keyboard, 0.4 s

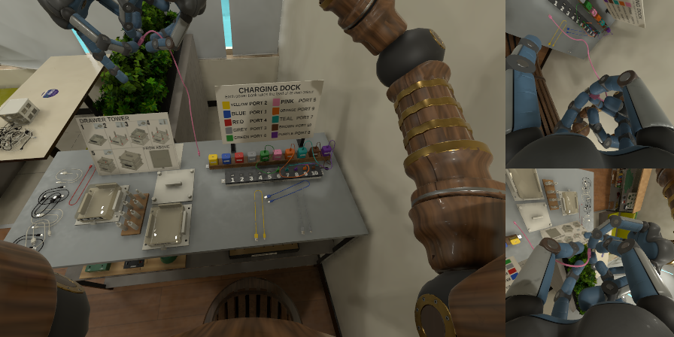R -241 187 509, -74 67 -4, -51 -53 67, 40, tips 0 -29 179, 29 0 179, 0 30 179, -29 0 179. L -267 214 510, 69 72 0, 2 -2 100, 8, tips 0 13 163, 115 0 177, 1 -15 164, -116 0 177. Base. Head 0 54. Camera 886, 0 81 58, 100 0 0

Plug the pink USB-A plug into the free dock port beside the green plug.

R> a7 f8 q1 j1 x14 thumb 0 6 0 index -8 0 0 middle 0 -6 0 ring 7 0 0 L> x8
